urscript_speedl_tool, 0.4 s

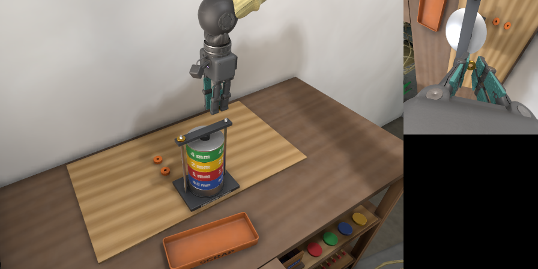R 26 461 658, -1 100 1, -50 -1 87, 17. Base. Camera 748, -2 65 76, 100 3 0

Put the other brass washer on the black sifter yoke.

speedl(in_tool([-0.029, -0.056, 0.031, 0.00, 0.00, 0.00]), a=5)
rq_move(235)
set_base([0.000, 0.000, 0.000])
